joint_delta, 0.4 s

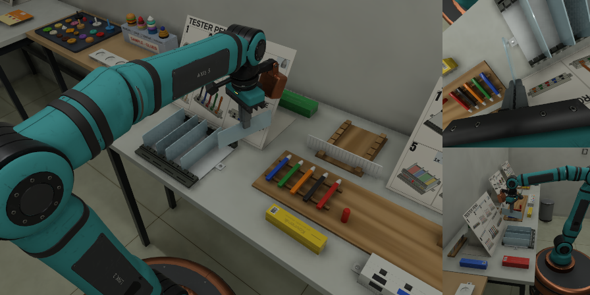R joints -23 -15 117 -1 78 24, 464 166 132, 1 -1 -100, 2 100 -1, 2. Base. Camera 36 -436 734, 37 63 -68, 84 -54 -5

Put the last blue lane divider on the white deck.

R409443581506480411498
